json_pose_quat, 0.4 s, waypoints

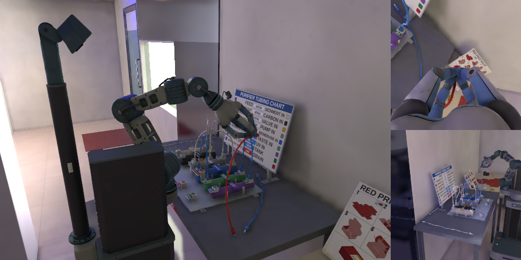R -143 -459 386, -26 -71 -66, -96 16 21, 4, tips 0 -9 159, 10 0 160, 0 14 158, -13 0 158. Base. Camera -972 125 728, 87 -38 -32, -40 -91 -2
{"arm": {"position": [-0.143, -0.459, 0.386], "rotation": [0.369, 0.622, -0.665, 0.185], "gripper": 0.004, "thumb": [0.000, -0.009, 0.159], "index": [0.010, 0.000, 0.160], "middle": [0.000, 0.014, 0.158], "ring": [-0.013, 0.000, 0.158]}, "base": [0.000, 0.000, 0.000]}

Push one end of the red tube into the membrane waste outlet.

{"arm": {"position": [-0.105, -0.433, 0.309], "rotation": [0.400, 0.766, -0.503, 0.028], "gripper": 0.000, "thumb": [0.000, 0.000, 0.154], "index": [-0.004, 0.000, 0.153], "middle": [0.000, 0.004, 0.153], "ring": [-0.004, 0.000, 0.153]}}
